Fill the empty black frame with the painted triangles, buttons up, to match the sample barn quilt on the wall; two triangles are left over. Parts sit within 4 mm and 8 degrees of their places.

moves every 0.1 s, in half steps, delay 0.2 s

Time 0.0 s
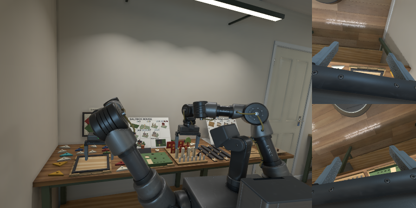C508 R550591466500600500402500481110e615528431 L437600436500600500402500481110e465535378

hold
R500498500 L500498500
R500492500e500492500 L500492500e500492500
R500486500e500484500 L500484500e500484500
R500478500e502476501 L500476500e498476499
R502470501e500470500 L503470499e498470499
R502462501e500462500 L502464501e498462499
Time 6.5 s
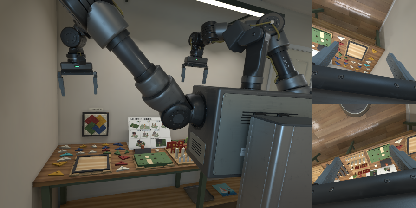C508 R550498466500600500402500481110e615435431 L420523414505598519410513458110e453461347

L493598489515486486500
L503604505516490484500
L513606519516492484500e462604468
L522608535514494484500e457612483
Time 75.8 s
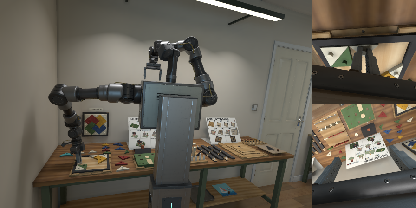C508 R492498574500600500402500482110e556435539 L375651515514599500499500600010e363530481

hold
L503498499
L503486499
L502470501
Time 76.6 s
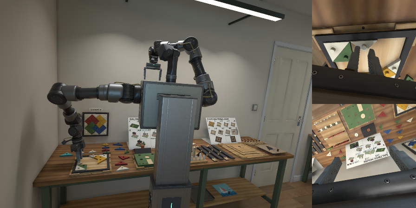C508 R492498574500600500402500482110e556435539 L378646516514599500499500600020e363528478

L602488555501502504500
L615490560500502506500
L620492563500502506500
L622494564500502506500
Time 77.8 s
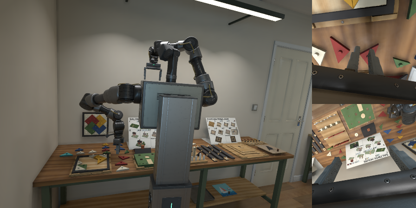C508 R492498574500600500402500482110e556435539 L440645549501600500503500600020e385548544

L518528508e525516521
L506542502e512526502
L500544500
L500536500
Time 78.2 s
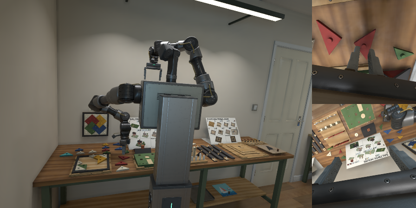C508 R492498574500600500402500482110e556435539 L446650552500600500504500600020e391552550

L500520500
hold
hold
hold
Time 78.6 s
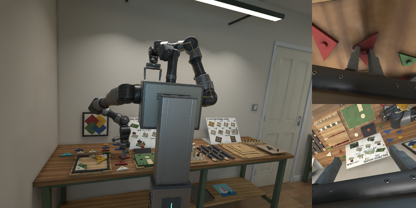C508 R492498574500600500402500482110e556435538 L446655552500600500504500600020e392555549

L500500500500498500480
hold
L500500500500500500500
hold
hold
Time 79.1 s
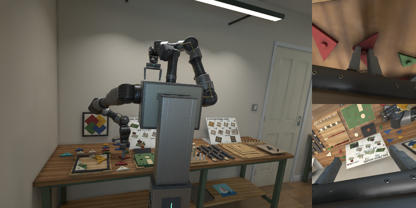C508 R492498574500600500402500482110e556435538 L446655552500600500503500600011e392555549

L502486501
L500470500
L491448497500502500500
L475434492500506500500
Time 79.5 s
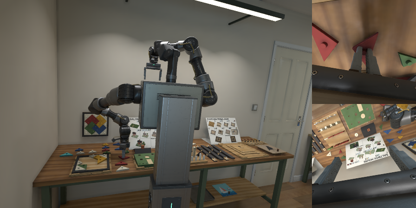C508 R492498574500600500402500482110e556435538 L446654552500600500504500600010e391554549

L451442483500512500500
L424460475500518500500
L402478465498522499500
L388488462500524500500e423458383
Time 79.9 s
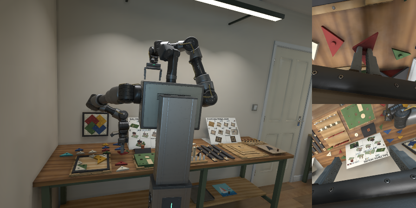C508 R492498574500600500402500482110e556435539 L440643550500600500509500600010e383545542

L384494461500526500500
L383498459500526500500
L383502459500526500500
L384506461501526503500
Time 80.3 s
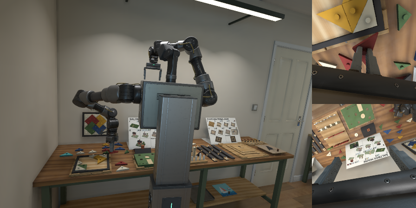C508 R491498574500600500402500482110e556435539 L418640543501600500526500597010e369537518

L394510464501524503500
L407510469502522501500
L434512478500516500500
L456516485500510500500
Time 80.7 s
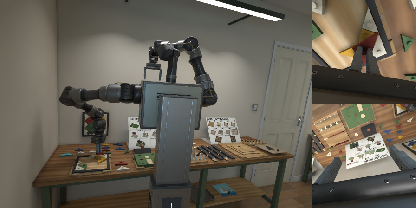C508 R492498574500600500402500482110e556435539 L396642535500600500541500591010e364533498

L479522493499506502500
L492524497
L502518501
hold
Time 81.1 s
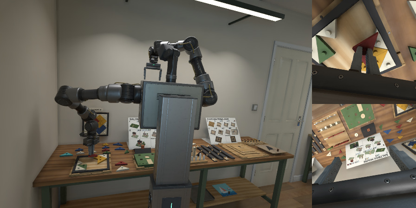C508 R492498574500600500402500482110e556435539 L388645533500600500547500588010e364533496

L500502500
hold
hold
hold
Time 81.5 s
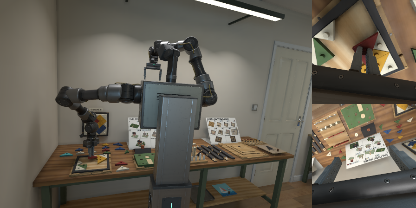C508 R492498574500600500402500482110e556435539 L388647533500600500547500588010e364534496

L500504500500498500500
L500508500
L500512500
L502512501
L502512501
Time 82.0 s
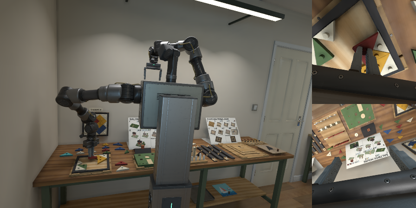C508 R492498574500600500402500482110e556435539 L388648533500600500546500589010e364534497

L501512503
L501510504e500498513
L501508503
hold
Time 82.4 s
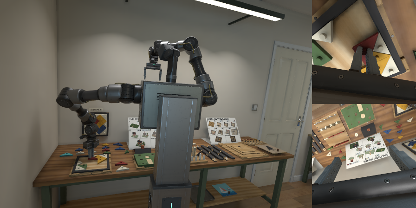C508 R492498574500600500402500482110e556435539 L389651533500600500546500589010e364536499

hold
L500500500
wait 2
L500500500500500500510
L500500500500500500509
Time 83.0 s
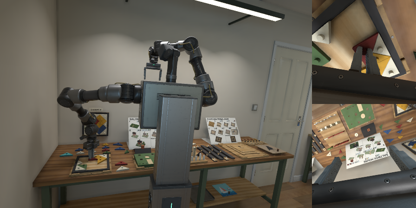C508 R492498574500600500402500482110e556435539 L389652533500600500547500589010e364535500

hold
hold
L502494501
L502480501
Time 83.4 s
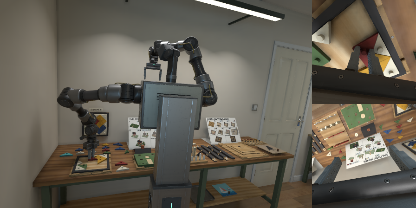C508 R492498574500600500402500482110e556435539 L388652533500600500547500589019e364535500

L503468505500502500500
L505466516500508500500
L509474537500516500500
L516482565500530500500
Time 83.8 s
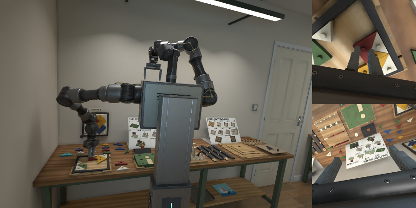C508 R492498574500600500402500482110e556435539 L389647534500600500548500588019e364533498

L522488592500540500500
L526492612500550500500
L531496622500554500500
L532500625500558500500e540504619
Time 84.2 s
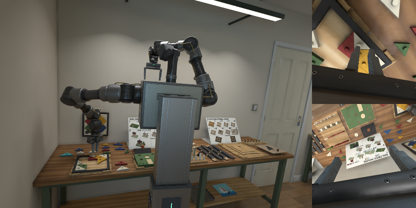C508 R492498574500600500402500482110e556435539 L393644550500600500568500573019e366535511

L531504620500556500500
L525506608499548502500
L523508588500538500500
L516512560500526500500
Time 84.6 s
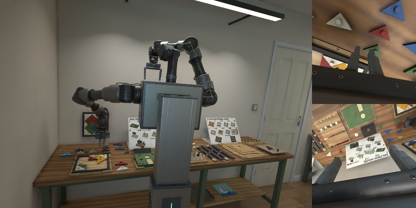C508 R492498574500600500402500482110e556435538 L398645573500600500590500543019e374536533

L508520534502516501500
L502534513502508501500
L501544504
L500542500
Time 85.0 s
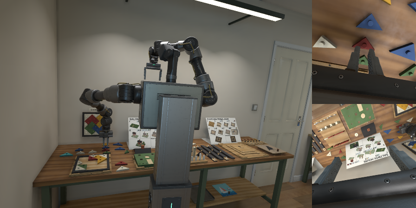C508 R492498574500600500402500482110e556435538 L400649582500600500595500531019e380539541

L500530500
L500514500
hold
hold
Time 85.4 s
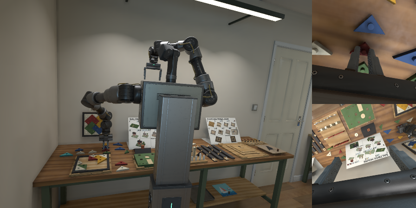C508 R492498574500600500402500482110e556435538 L400655582500600500595500531019e381543542

L501500498500500500481
hold
hold
hold
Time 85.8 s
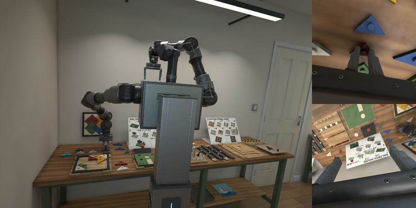C508 R492498574500600500402500482110e556435538 L401655582500600500595500531011e382543542

hold
L500488500
L500472500
L497450495500492500500
L496434486500480500500
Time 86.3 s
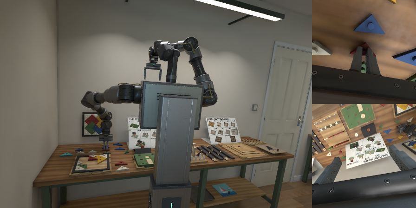C508 R492498574500600500402500482110e556435538 L400653582500600500595500531010e381542541

L491440472500458500500
L486462455498440499500e470478456
L479482442498420499500e470492446
L477490435498406499500e470496439
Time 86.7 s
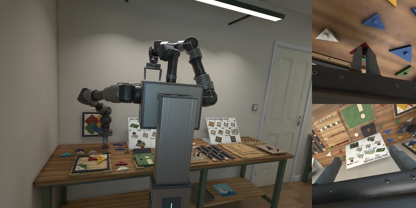C508 R492498574500600500402500482110e556435538 L399642577500600500585500553010e375536534

L477494431500400500500e470498433
L477494431500400500500
L477494431500400500500
L477494431500400500500
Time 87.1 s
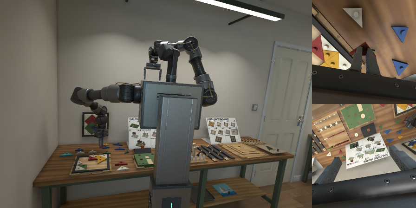C508 R492498574500600500402500482110e556435539 L394641564500600500535500594010e369535521

L475498430500400500500
L477500431500400500500
L477502431501402498500
L476502433500402500500
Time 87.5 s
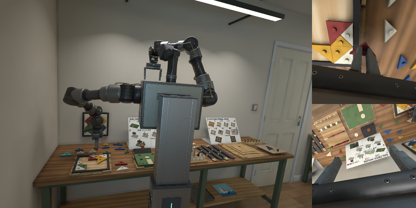C508 R492498574500600500402500482110e556435539 L389640549500600501460499592010e365535507

L475504430498400499500
L475504430498398499500
L475506430500398500500
L475506430500398500500
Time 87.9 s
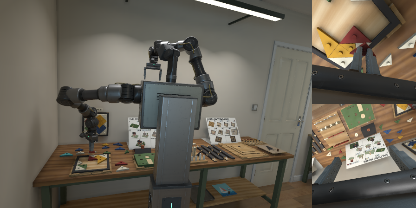C508 R492498574500600500402500482110e556435539 L384641537500600500416500554010e363533494

L479506436500408500500
L482506446500422500500
L486510459500442500500
L490514473500460500500
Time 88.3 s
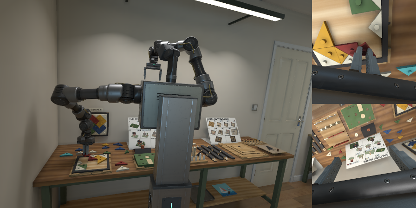C508 R492498574500600500402500482110e556435539 L380642525500600500400500495010e363530484

L496520488500480500500
L500524494500492500500
L501520498
hold
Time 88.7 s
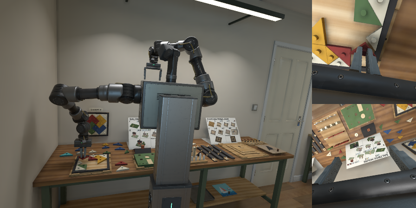C508 R492498574500600500402500482110e556435539 L379646521500600499403500476010e363530483

hold
hold
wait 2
L502502501
L504506499
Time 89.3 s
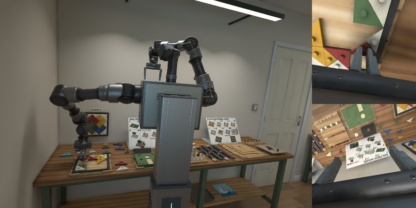C508 R492498574500600500402500482110e556435539 L379647521500600500403500476010e363531483

L504510499
L503512499
L500512500
L498512499
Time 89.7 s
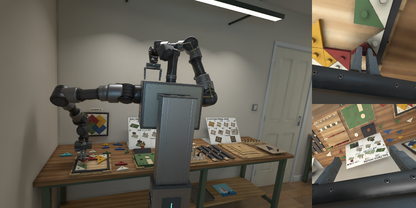C508 R492498574500600500402500482110e556435539 L379649521500600500403500476010e363532484

L496512499
L496510499
L498506499e499500508
Le499496504
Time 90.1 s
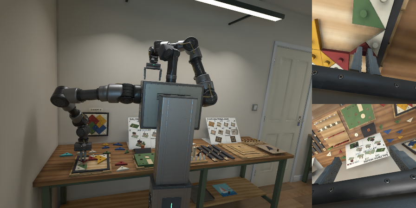C508 R492498574500600500402500482110e556435539 L379651521500600500403500476010e363533485

hold
L501500498
hold
hold
L500500500500498500510
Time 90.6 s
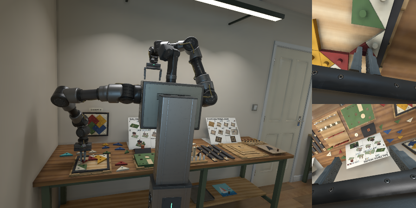C508 R492498574500600500402500482110e556435539 L379652521500600500403500476010e363533486

L502500501500498500509
hold
hold
L500496500
L500480500
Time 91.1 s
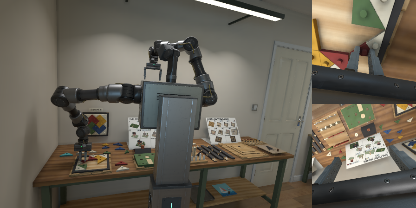C508 R492498574500600500402500482110e556435538 L379652521500600500403500475020e363533486

L497468501
L494466513500502500500
L485474527
L472480552500504500500
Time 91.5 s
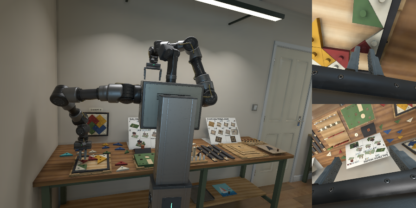C508 R492498574500600500402500482110e556435539 L378646522500600500403500476019e363531484

L459488573500506500500
L451492589500508500500
L447496596500508500500e504514571
L443500601500508500500e507514585
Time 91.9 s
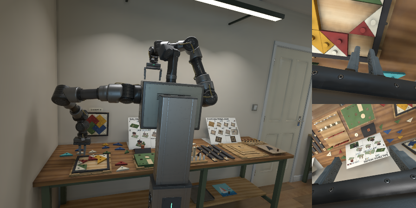C508 R492498574500600500402500482110e556435539 L371644534500600500402500479019e363532490

L444504597500508500500
L450506587499506502500
L461508573499506502500
L472510552
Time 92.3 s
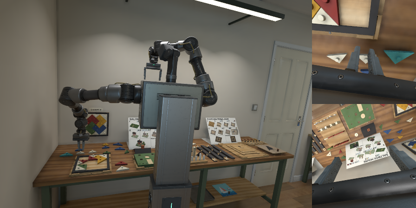C508 R492498574500600500402500482110e556435539 L359645554500600500401500484019e365535506

L484516530
L492532512
L497544503
L501544498
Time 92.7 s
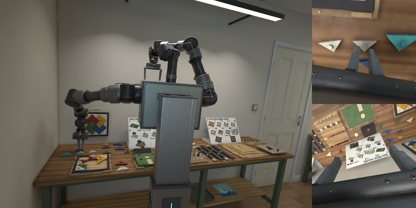C508 R492498574500600500402500482110e556435539 L356648560500600500401500486019e368539515

L501532498
L500516500
hold
hold
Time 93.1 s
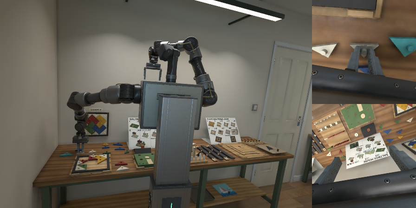C508 R492498574500600500402500482110e556435539 L356655560500600500401500486019e369543517

hold
hold
L500500500500502500481
hold
hold
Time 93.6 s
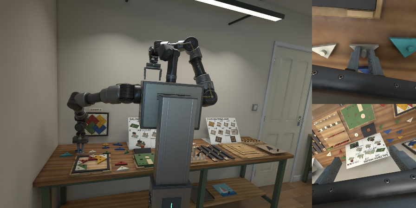C508 R492498574500600500402500482110e556435539 L356655560500600500401500486019e369543517

hold
L502496501
L502482501
L503462499
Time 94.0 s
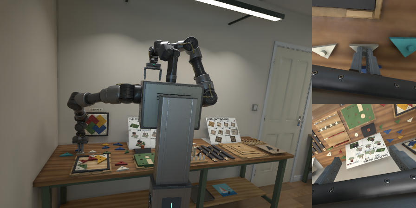C508 R492498574500600500402500482110e556435539 L356655560500600500401500487011e369543517

L511442485
L526434467
L548446438
L568462415
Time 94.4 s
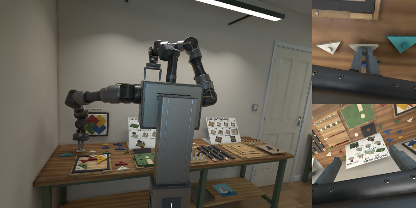C508 R492498574500600500402500482110e556435539 L358646557499600500401499487011e366537510

L584480395501502498500
L592488383
L595496380499502497500
L598500379498502499500
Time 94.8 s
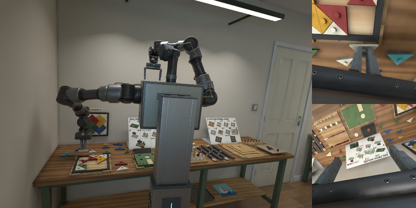C508 R492498574500600500402500482110e556435539 L373640539499600500401499487011e363531492

L598506379
L594510382501502498500
L584510395
L569512413499502497500
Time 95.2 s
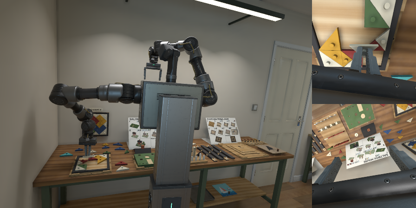C508 R492498574500600500402500482110e556435539 L392641515499600500401499489011e363529480

L548514440
L529520463
L511524485
L504524495
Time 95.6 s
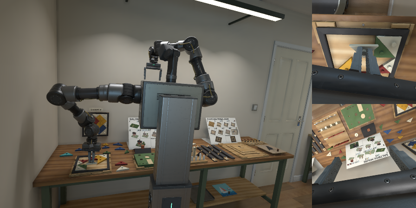C508 R492498574500600500402500482110e556435539 L402644502500600499401500490010e364529477

L500516500
hold
hold
hold
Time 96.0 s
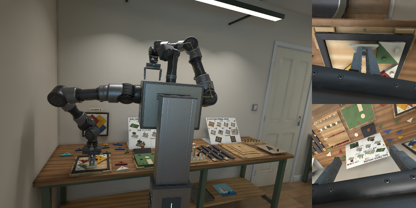C508 R492498574500600500402500482110e556435539 L402647502500600499401500490011e364531479

L501502498
L501506498500502500500
L503510499
L502512501
L500514500
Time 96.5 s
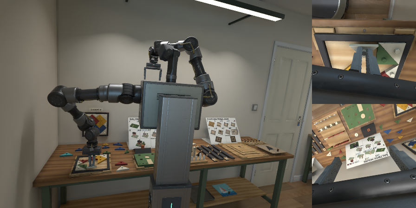C508 R492498574500600500402500482110e556435539 L403648501500600499400500490010e364532479

L499512497
L499512497
L499508497
L501506498
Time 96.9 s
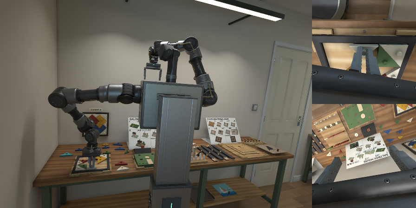C508 R492498574500600500402500482110e556435539 L402651501500600499400500491010e364533480

L501504498
hold
L500500500
hold
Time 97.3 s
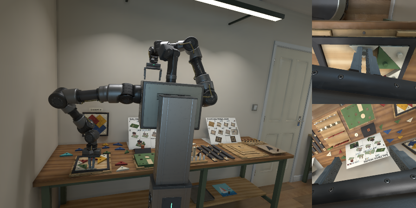C508 R492498574500600500402500482110e556435539 L402652501500600499400500491011e364534481

hold
L500500500500500500510
L500500500500500500509
hold
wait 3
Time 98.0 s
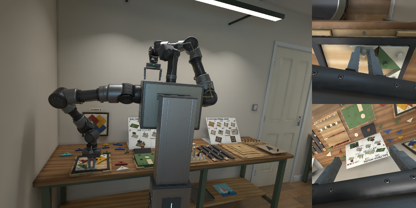C508 R492498574500600500402500482110e556435539 L402652501500600499400500491020e364534481

L502490501
L502474501
L497466509502504501500
L490468522500512500500
L482476549500526500500
